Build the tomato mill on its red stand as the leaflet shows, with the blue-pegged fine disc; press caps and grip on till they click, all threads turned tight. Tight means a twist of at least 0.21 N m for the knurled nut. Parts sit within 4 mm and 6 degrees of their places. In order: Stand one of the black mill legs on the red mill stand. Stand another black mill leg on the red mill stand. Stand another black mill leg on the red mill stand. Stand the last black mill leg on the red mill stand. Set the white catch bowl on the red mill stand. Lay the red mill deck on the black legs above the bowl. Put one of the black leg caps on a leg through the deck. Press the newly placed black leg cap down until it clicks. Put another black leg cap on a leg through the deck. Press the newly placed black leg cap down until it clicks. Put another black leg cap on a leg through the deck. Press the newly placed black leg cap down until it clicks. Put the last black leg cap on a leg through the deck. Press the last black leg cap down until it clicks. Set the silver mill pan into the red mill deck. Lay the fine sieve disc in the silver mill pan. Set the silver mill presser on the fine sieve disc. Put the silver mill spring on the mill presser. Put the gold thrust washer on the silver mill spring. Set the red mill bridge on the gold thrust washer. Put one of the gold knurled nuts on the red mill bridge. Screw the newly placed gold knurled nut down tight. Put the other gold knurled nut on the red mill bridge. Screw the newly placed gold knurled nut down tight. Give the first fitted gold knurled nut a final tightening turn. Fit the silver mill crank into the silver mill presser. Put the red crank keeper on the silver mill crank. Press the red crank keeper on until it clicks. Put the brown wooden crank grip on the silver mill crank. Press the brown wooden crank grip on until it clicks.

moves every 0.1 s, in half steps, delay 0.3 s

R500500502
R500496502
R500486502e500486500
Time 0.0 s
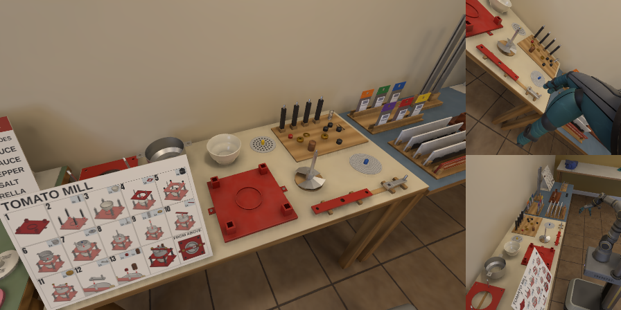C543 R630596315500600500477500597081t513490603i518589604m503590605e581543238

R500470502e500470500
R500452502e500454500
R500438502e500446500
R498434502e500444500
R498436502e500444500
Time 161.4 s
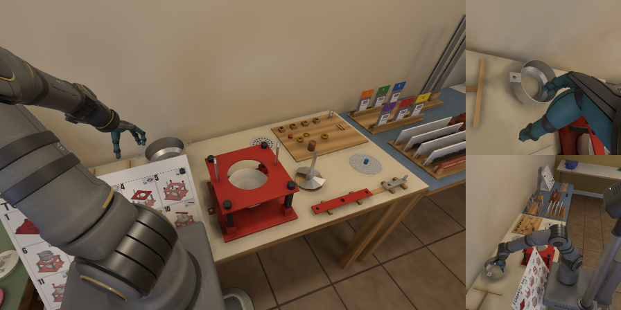C543 R415610379492598482542520589065t513502605i518578605m503581605e431520301

R560556631487496508500t500506500i500489500m500488500
R561556629487496508500t500503500i500495500m500495500
R558554624487496506500t500503500i500496500m500495500
R554550612489498507500t501507499i500495499m500498500
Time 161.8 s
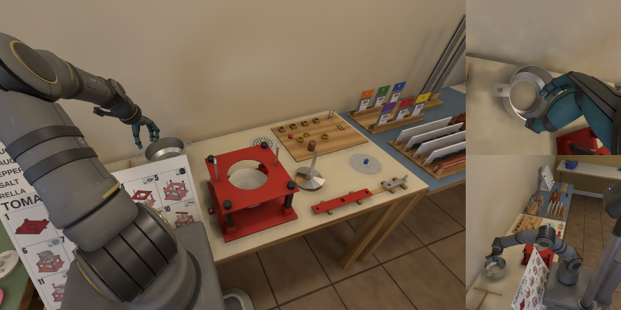C543 R423618397490596474539528588038t512515605i518565605m503566605e432530320

R543540589492498506500t500501500i500498500
R532530566494498504500t500505499i500496499m500498499
R518516540t500499500i500501500m500499500
R510508520
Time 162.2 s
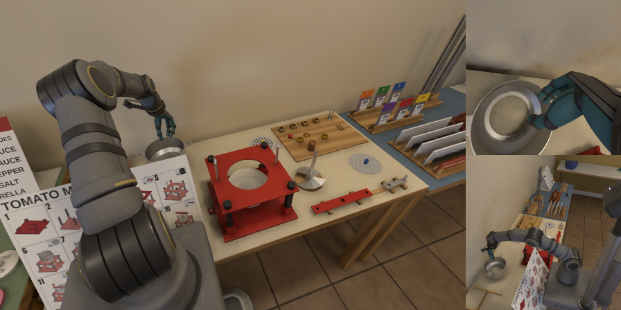C543 R432626416487594467537535586027t513520604i518559605m503561605e439547336

hold
hold
hold
hold
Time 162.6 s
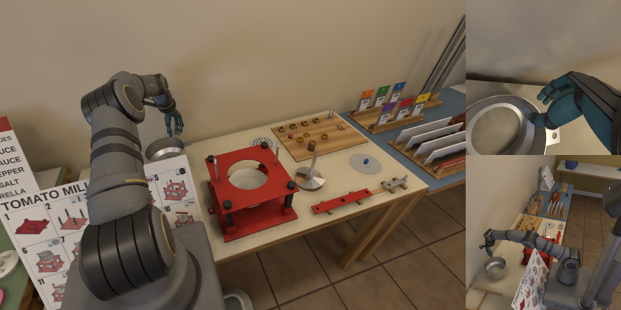C543 R435629422486593465536538586026t513520604i518559605m503560605e442553340

hold
hold
R499498497
hold
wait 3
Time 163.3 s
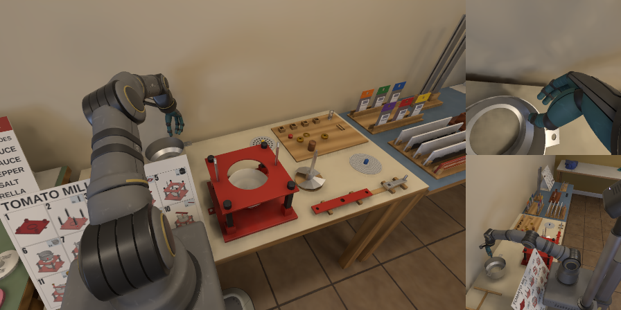C543 R435629422486593465535537586027t513520604i518559605m503560605e442553340

R502518501
R502536501499500502500
R502550501
R502552501
R500548500
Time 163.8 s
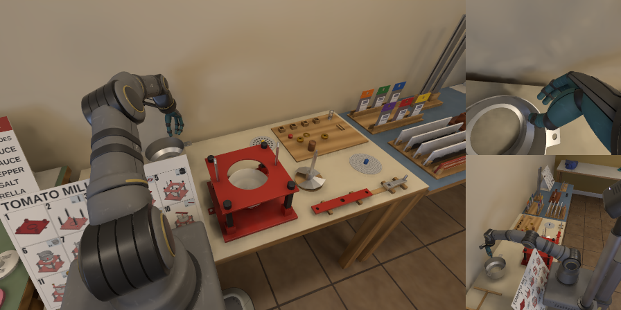C543 R435631422486593465535537586027t513520604i518559605m503560605e442554341

R500540500
R500528500
R500518500
hold
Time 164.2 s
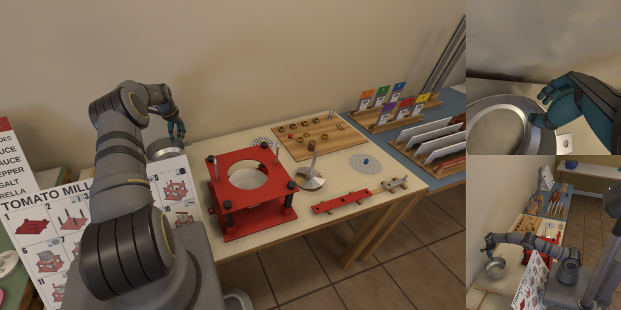C543 R435639422485593465535538586027t513520604i518559605m503560605e442558342

hold
hold
hold
Rt501511501i501492501m500491501
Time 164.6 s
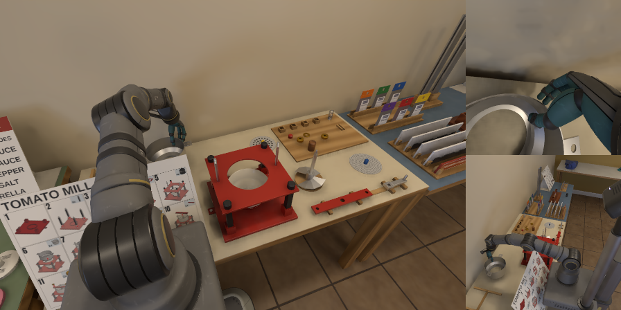C543 R435642422485593465535538586027t513520604i518559605m503560605e442560342

Rt502517499i500486497m500490500
Rt502518498i500485496m500489499
Ri499484494m500490498
Rt501512496
Rt501516494i499487494m500494498
Rt502521491i498485492m501492497
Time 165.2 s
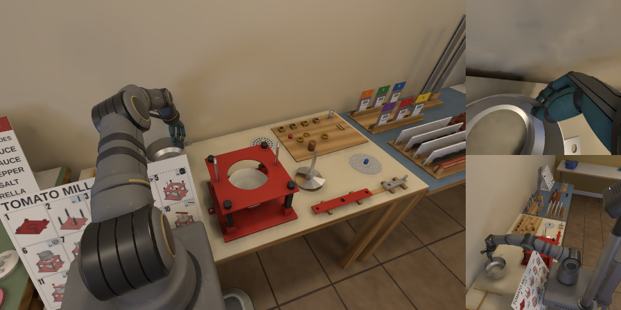C543 R435642422485593465535538586001t514533604i518546603m503549605e442560342

Rt502526488i497485491m501490495
Rt502527486i494486491m501488493
Ri497485491m501485491
Rt503526487i499485491
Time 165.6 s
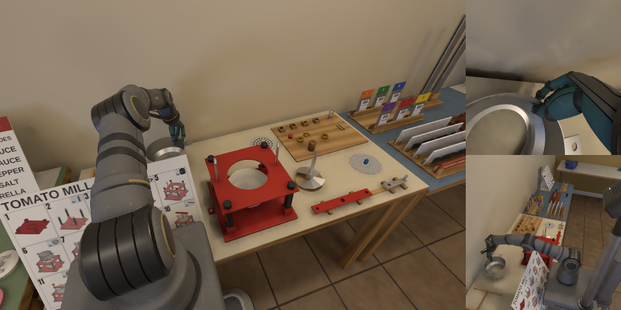C543 R435642422486593466535537586000t515534604i520543602m503547605e442559342

hold
hold
hold
hold
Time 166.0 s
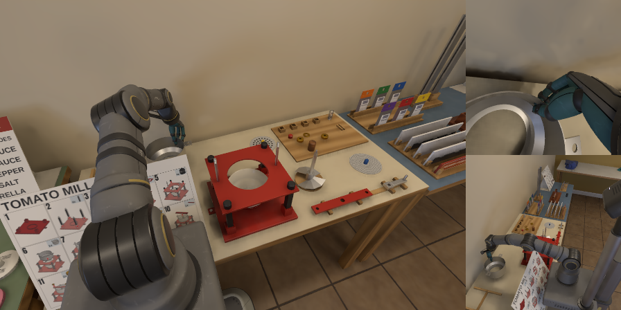C543 R435642422486593466535537586000t513535604i517543602m503546605e442559342

R503498499
hold
hold
hold
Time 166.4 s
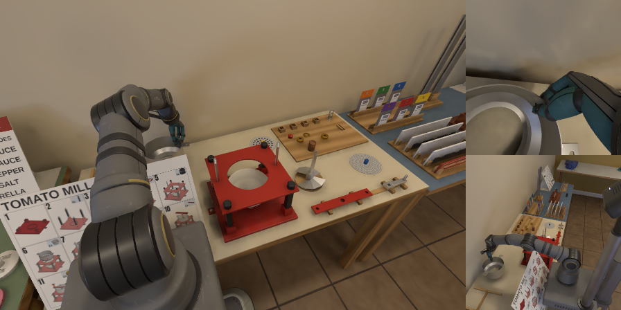C543 R435642422486593466535537586000t513534604i516543602m503544604e442559342

R501486498
R503474499
R505456498
R510442495
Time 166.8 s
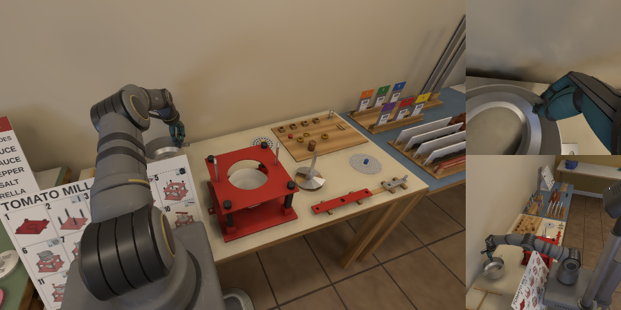C543 R435642422485593466535537586000t513534604i516543602m503544604e442559342

R526426486
R542416477
R563406465
R574400458
